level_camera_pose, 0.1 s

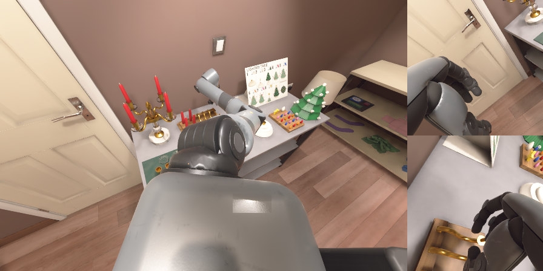R 69 560 738, -31 95 6, 92 29 25, 9, tips 18 28 107, 26 65 109, 6 44 75, -13 40 67. L -467 279 -130, -2 100 1, 39 2 -92, 39, tips 17 -19 124, 26 -75 125, 6 -75 125, -13 -40 67. Base. Head -84 50. Camera 689, 0 77 64, 100 0 0
R517640434469595506592529525009t500500500i500500500m500500500r500500500 L383570217498600501539502408039t500500500i500500500m500500500r500500500 B500500500 E500500

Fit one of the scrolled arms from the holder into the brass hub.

R522647437469594511595530512009i500501500r500500501 L383570217498600501539501408039
